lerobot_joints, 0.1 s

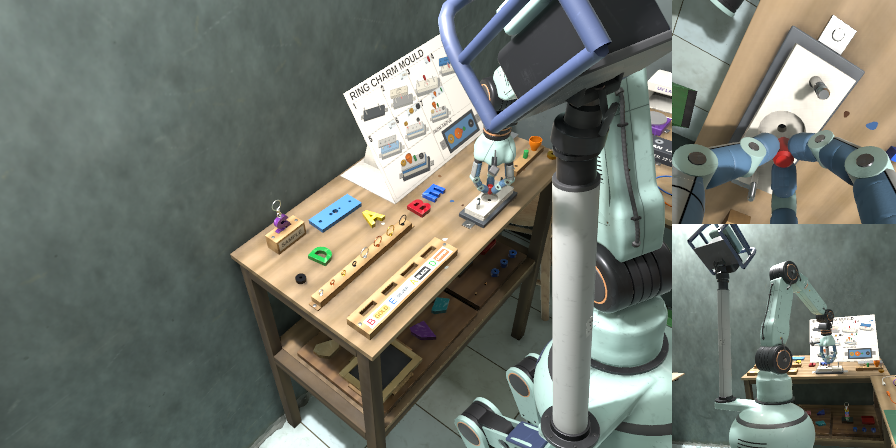R joints 21 6 119 5 44 -33, 353 -139 63, 0 -1 -100, 99 15 0, 9, tips 0 -12 146, 10 6 146, -11 7 146. Torso joints 143. Base. Camera -285 719 923, 62 -40 -68, -61 -79 -9
{"j1.pos": 21.0, "j2.pos": 6.0, "j3.pos": 119.0, "j4.pos": 5.3, "j5.pos": 43.9, "j6.pos": -33.3, "grip.pos": 6, "thumb_x.pos": 0.0, "thumb_y.pos": -12.4, "thumb_z.pos": 146.1, "index_x.pos": 10.2, "index_y.pos": 6.1, "index_z.pos": 146.5, "middle_x.pos": -11.3, "middle_y.pos": 6.5, "middle_z.pos": 146.3, "t1.pos": 143.1, "forward.pos": 0.0, "left.pos": 0.0, "turn_left.pos": 0.0}

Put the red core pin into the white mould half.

{"j1.pos": 21.1, "j2.pos": 6.4, "j3.pos": 119.2, "j4.pos": 5.6, "j5.pos": 43.5, "j6.pos": -33.6, "grip.pos": 0, "thumb_x.pos": 0.0, "thumb_y.pos": -4.0, "thumb_z.pos": 142.7, "index_x.pos": -1.1, "index_y.pos": -0.5, "index_z.pos": 140.1, "middle_x.pos": 0.1, "middle_y.pos": -0.2, "middle_z.pos": 140.0, "t1.pos": 143.1, "forward.pos": 0.0, "left.pos": 0.1, "turn_left.pos": 0.0}
